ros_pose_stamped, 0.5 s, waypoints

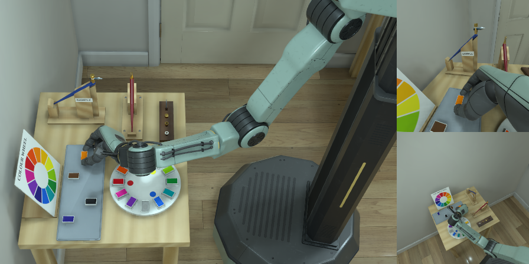R 686 269 22, 64 14 -76, 21 -98 -1, 14, tips 20 32 149, 21 79 151, 8 52 89, -13 48 79. Camera 279 1141 1460, 6 -58 -81, -98 -18 6
pose: {position: {x: 0.6861, y: 0.2686, z: 0.0221}, orientation: {x: -0.932, y: -0.098, z: -0.347, w: 0.039}}
gripper: {position: 0.0143}
thumb: {thumb_x: 0.0204, thumb_y: 0.0321, thumb_z: 0.1493}
index: {index_x: 0.0205, index_y: 0.0787, index_z: 0.1509}
middle: {middle_x: 0.0079, middle_y: 0.0523, middle_z: 0.0895}
ring: {ring_x: -0.0133, ring_y: 0.0484, ring_z: 0.0793}

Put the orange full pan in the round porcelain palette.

pose: {position: {x: 0.6862, y: 0.2684, z: 0.0346}, orientation: {x: -0.932, y: -0.098, z: -0.347, w: 0.039}}
gripper: {position: 0.0000}
thumb: {thumb_x: 0.0204, thumb_y: 0.0361, thumb_z: 0.1473}
index: {index_x: 0.0208, index_y: 0.0746, index_z: 0.1490}
middle: {middle_x: 0.0080, middle_y: 0.0525, middle_z: 0.0835}
ring: {ring_x: -0.0133, ring_y: 0.0495, ring_z: 0.0733}
